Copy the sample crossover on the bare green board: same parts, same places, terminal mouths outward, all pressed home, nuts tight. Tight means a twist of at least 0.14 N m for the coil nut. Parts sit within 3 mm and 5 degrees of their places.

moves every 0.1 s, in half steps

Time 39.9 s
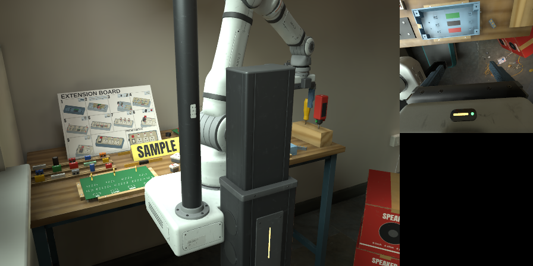C519 R593583563501600501590499544110e533481507

hold
B498500503
B494500511
B489500525
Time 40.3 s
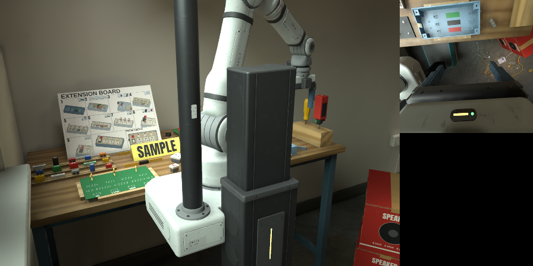C519 R593583562501600501589499545110e533481506

B483499541
R498500501 B478499555
B473498569
B468498581
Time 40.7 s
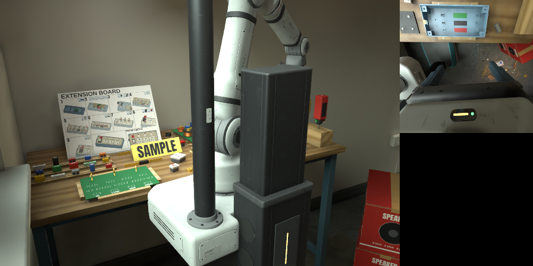C519 R588583562501600501584499555110e534481500

R500500500 B464497593
R500500500 B462497603
B460496612
R498500501500498500500 B459493618
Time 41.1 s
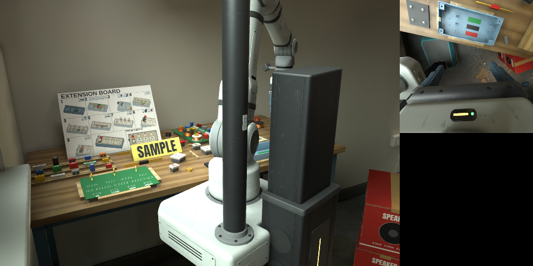C519 R578583561500600501573499568110e537481489

R502500499 B460493617
B463494611
B463490602
R507502502 B465489589
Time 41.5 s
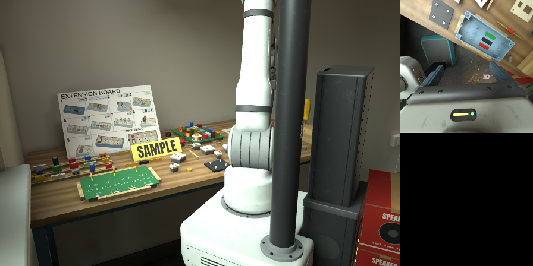C519 R560583557500600501549499587110e541481477

B472493576
B475491561
R501500502 B478487536
R515504508499502503500 B485489524
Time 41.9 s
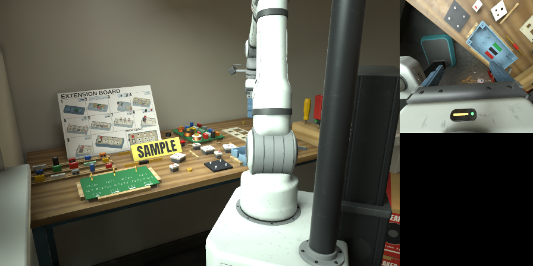C519 R549583552499600501533500594110e544481469

R493498498 B490489515
R496498499 B495487505
B503487506
R500500500 B512487515
